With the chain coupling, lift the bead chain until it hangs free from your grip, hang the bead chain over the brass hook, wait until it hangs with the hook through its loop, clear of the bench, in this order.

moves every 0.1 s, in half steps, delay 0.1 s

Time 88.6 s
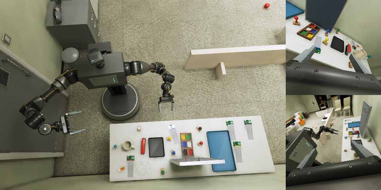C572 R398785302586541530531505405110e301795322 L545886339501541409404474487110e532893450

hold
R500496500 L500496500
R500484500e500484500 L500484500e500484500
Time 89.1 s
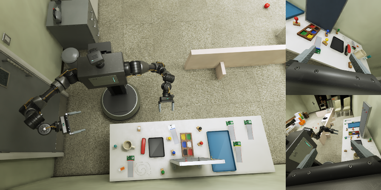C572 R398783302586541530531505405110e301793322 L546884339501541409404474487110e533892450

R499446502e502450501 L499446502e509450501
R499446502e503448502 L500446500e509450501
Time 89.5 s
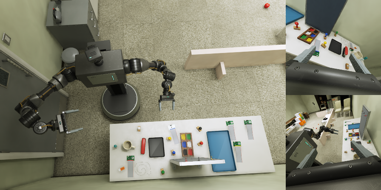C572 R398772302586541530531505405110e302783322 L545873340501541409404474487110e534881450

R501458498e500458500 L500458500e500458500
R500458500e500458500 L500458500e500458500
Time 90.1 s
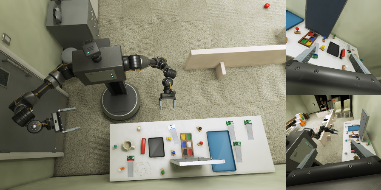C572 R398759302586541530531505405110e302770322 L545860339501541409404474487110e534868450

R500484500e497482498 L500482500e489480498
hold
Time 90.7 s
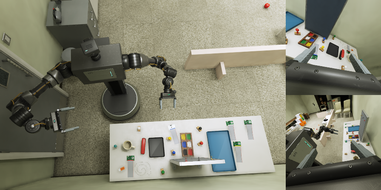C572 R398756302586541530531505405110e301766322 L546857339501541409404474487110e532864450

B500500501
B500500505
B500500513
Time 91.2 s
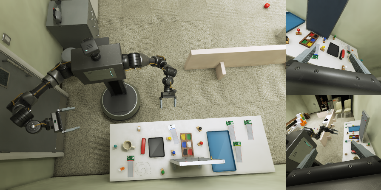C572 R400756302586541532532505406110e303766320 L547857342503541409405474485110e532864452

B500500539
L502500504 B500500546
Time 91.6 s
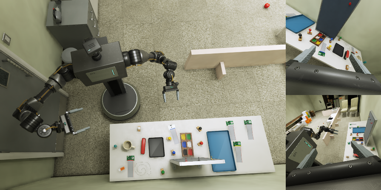C572 R417756301581541543545505411110e321766304 L557857361515541410407474473110e526864471

B500500565
R503498502 B500500569
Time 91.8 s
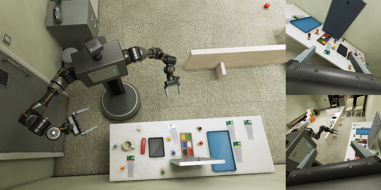C572 R426756302577541548551505414110e327766300 L561857371521541411410474466110e524864476

B500500573
L501500503 B500500576
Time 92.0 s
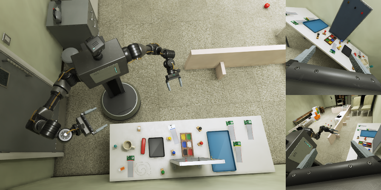C572 R442756305570541558562505422110e348766287 L567857391533541415415474455110e514864494

B500500579
B500500580
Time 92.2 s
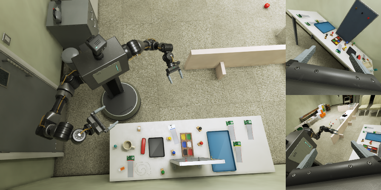C572 R453756308565541564569505428110e357766284 L569857406540541418419474447110e509863500

B500500582
B500500581
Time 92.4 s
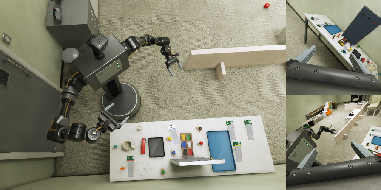C572 R467756314556541572577505437110e375766278 L570857425550541424426474438110e499863511

B500500580
B500500577
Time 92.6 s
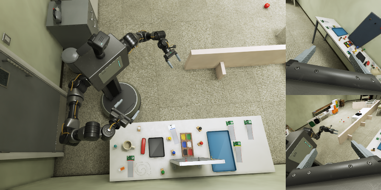C572 R480756322547541578585505447110e393766274 L569857445559541431435474429110e487863521

B500500575
B500500570
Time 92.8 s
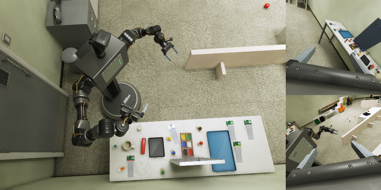C572 R492756331537541583590505458110e412766273 L565857464567541438444474421110e475863530

R498500499 B500500567
B500500562
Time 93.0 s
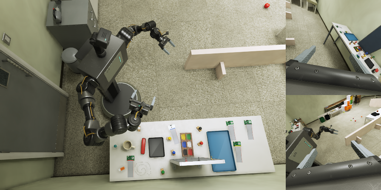C572 R502756340528541587594505468110e428766274 L560857480573541446453474416110e463863536

B500500555
L501500498 B500500549
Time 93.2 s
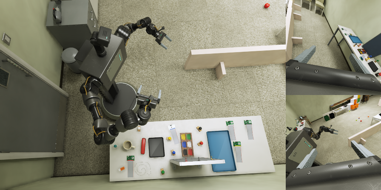C572 R511756351517541590598505479110e449766278 L552857498579541455463474411110e447863542

B500500541
R498500496 L499498497 B500500534
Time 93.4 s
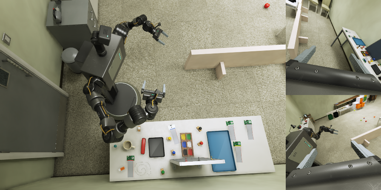C572 R516756359511541591599505486110e458766280 L547857507582541461470474408110e440864544

L499498497 B500500526
B500500518
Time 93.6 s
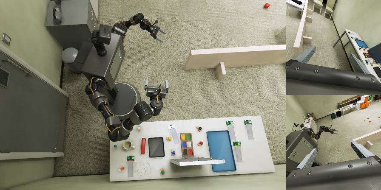C572 R519756363507541591599505490110e462766282 L543857512584541464473474407110e437864545

L502500497 B500500509
hold
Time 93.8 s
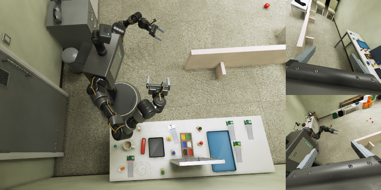C572 R520756366504541591600505493110e466766283 L541857516585541467476474407110e433864545

R499500497
hold
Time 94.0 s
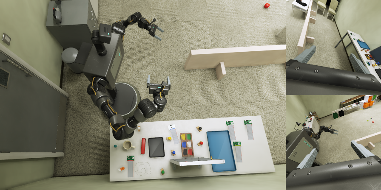C572 R520756366504541591600505493110e466766283 L540857517585541467477474406110e433864545

hold
hold
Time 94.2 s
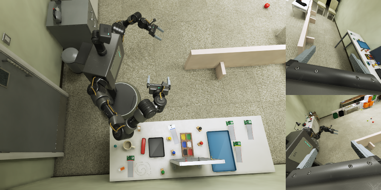C572 R520756366504541591600505493110e466766283 L540857516585541467477474406110e433864545

hold
R498508492500502500460
R493518480499504502460
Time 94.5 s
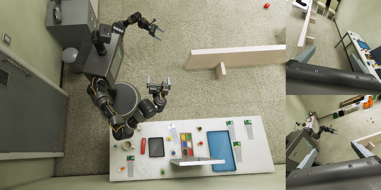C572 R520756366504541591600505493110e466766283 L540857516585541467476474406110e433864545

R487536462498506503460
R482552448496510502500
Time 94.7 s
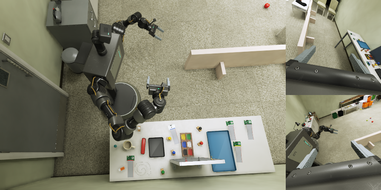C572 R520758364505541591600506492110e465767282 L541857516585541467476474406110e433864545

R476566433495512504500
R474574425495514504500
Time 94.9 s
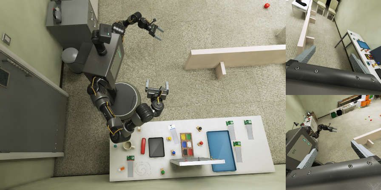C572 R518763359508542590599506488110e460771278 L541857516585541467476474406110e433864545

R473578422494516506460
R473580422494516506460
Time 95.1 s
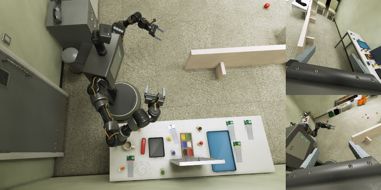C572 R515773349513544589598508482082e449778270 L541857516585541467476474406110e433864545

R473580422494514506460
R473580422494514506460
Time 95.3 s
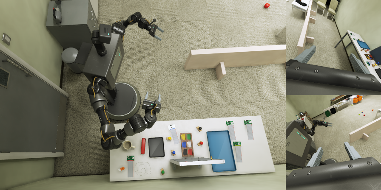C572 R512782341517546587596510476060e441782267 L540857516585541467476474406110e433864545

R473580422494516506460
R473580422494516506500
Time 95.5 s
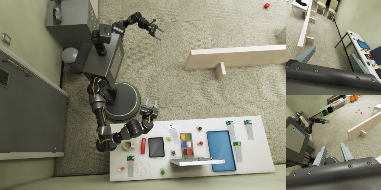C572 R510788335520548586595511472039e437784266 L540857516585541467476474406110e433864545

R475580423493516505500
R475582423493516505500
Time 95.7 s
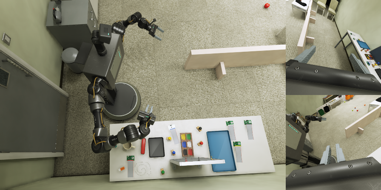C572 R507796327524550583593512466013e429787264 L540857516585541467476474406110e433864545

R475582423494518506500
R475582423494518506500
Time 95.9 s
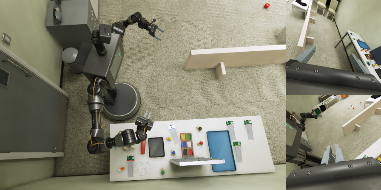C572 R503807316529553580590513459013e419790262 L540857516585541467476474406110e433864545

R477582424493518505500
R477582424493516505500
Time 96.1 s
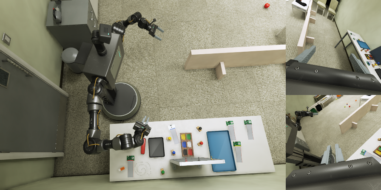C572 R501814310532554578588514454013e416791262 L540857516585541467476474406110e433864545

R477582424494518503500
R476584426493518505500
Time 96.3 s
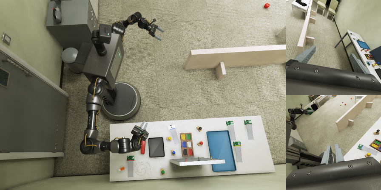C572 R498825300537557574584514447013e408793262 L540857516585541467476474406110e433864545

R476586426493518505500
R476584426493520505500
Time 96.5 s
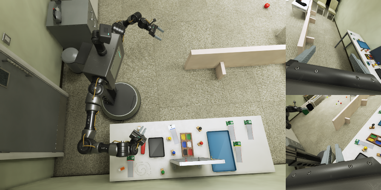C572 R496831294540559571581514443013e406793262 L541857516585541467476474406110e433864545

R477586424493520505500
R478586427493520505500
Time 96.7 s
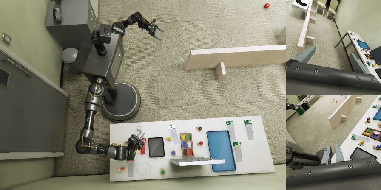C572 R493843285544562565575514435013e401794263 L540857516585541467476474406110e433864545

R479586428493520505500
R478588427493522505500
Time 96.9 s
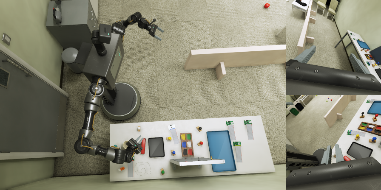C572 R491852277548564561570514430013e399795263 L540857516585541467476474406110e433864545

R479588428493522505500
R479588428492522502500
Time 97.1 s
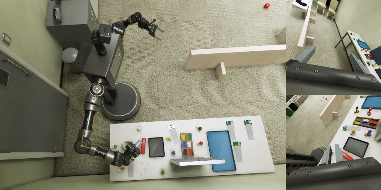C572 R489859271550566557566514426013e399795263 L540857516585541467476474406110e433864545

R481590429492522502500
R482590432491524504500
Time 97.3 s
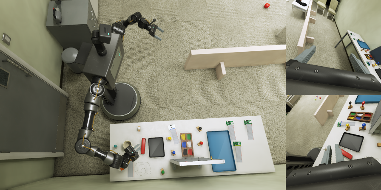C572 R487868264553568551560513421013e399796263 L540857516585541467476474406110e433864545

R482592434493526505500
R484592435492526502500
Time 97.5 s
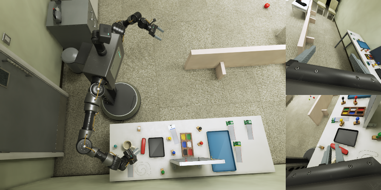C572 R484878256556570544553511416013e399798263 L540857516585541467476474406110e433864545

R487594439492528502500
R489594443491530504500
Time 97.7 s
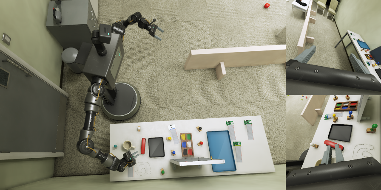C572 R482888249559572537545510411013e401801263 L540857516585541467476474406110e433864545

R490598446492530502500
R494596450492530502500e531552506
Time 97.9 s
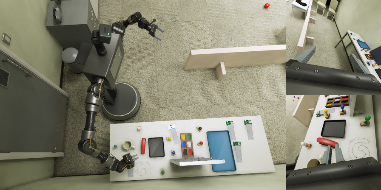C572 R481900242562574527533507406013e405808263 L540857516585541467476474406110e433864545

R497590461492532502500e531554506
R505578471493530500500
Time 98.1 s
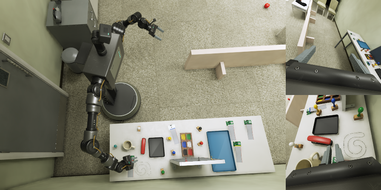C572 R480908238563575521525505403013e406811264 L540857516585541467476474406110e433864545

R504566481494526499500
R504550489494522499500
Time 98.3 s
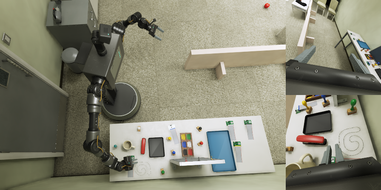C572 R480916234564576512515503401013e409816265 L541857516585541467476474406110e433864545

R504534493496516500500
R504520498498508499500
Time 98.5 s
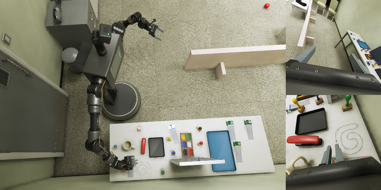C572 R480922233565576505507501400013e410820266 L541857516585541467476474406110e433864545

R504510500500504500500
hold
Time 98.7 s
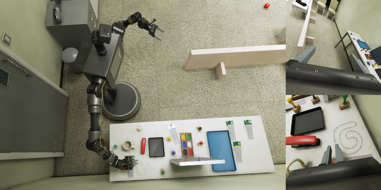C572 R480925232566575502504500400013e411823267 L540857516585541467476474406110e433864545

hold
hold
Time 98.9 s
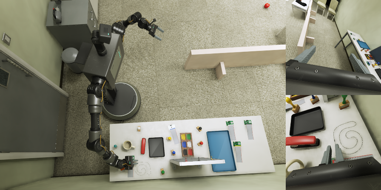C572 R481925232565576502503500400013e411823267 L541857516585541467476474406110e433864545

hold
R510506499
R522514499
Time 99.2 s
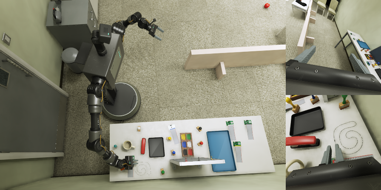C572 R481925232565576502503500400013e412823267 L540857516585541467476474406110e433864545

R538522499
R546528497
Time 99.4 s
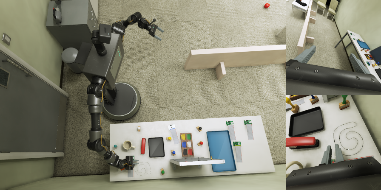C572 R483926232565576502503500400013e413825267 L540857516585541467476474406110e433864545

R543530497
R534530497
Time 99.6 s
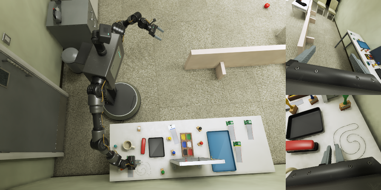C572 R487929232565576502503500400013e418829269 L540857516585541467476474406110e433864545

R523528497
R512526500
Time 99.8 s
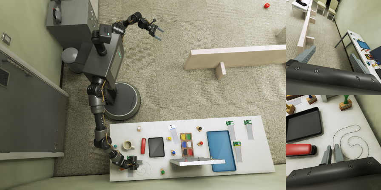C572 R491932231565576502503500400013e422833271 L541857516585541467476474406110e433864545

R503518499
R500510500
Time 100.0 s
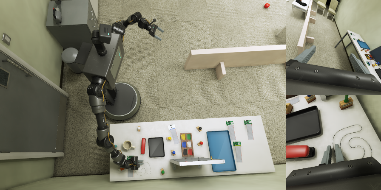C572 R493935231565576502503500400013e425837274 L541857516585541467476474406110e433864545

hold
hold
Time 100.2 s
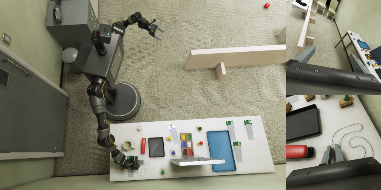C572 R493936231565576502503500400013e426839275 L540857516585541467476474406110e433864545

hold
hold
R498502499501500498500
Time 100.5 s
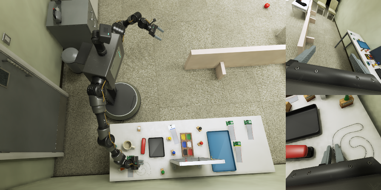C572 R493936231565576502503500400013e426839275 L540857516585541467476474406110e433864545

R500504500
R500500500
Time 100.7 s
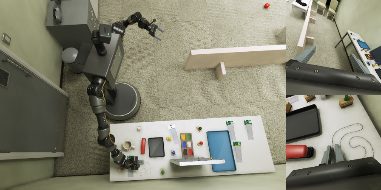C572 R493936231566575502503500400013e426839275 L540857516585541467476474406110e433864545

hold
hold
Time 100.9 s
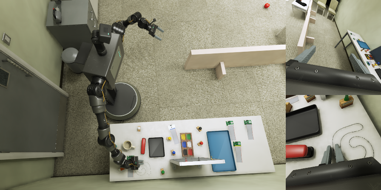C572 R493936231566575502503500400013e426840275 L540857516585541467476474406110e433864545

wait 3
R502500501500500500487
hold
hold
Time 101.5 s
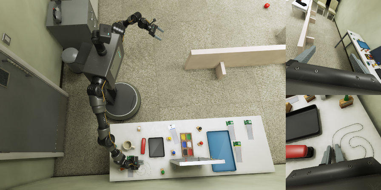C572 R493936231566575502503500400013e426839275 L540857516585541467476474406110e433864545

hold
hold
hold
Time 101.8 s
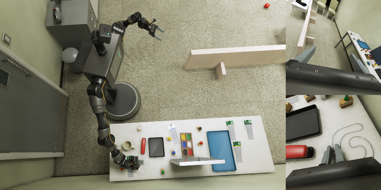C572 R493936231566575502503500400013e426839275 L540857516585541467476474406110e433864545

hold
hold
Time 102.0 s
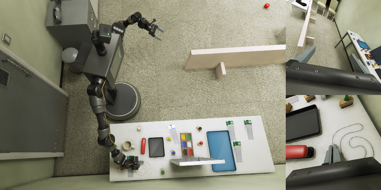C572 R493936231566575502503500400002e426840275 L540857516585541467476474406110e433864545

hold
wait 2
R500494500
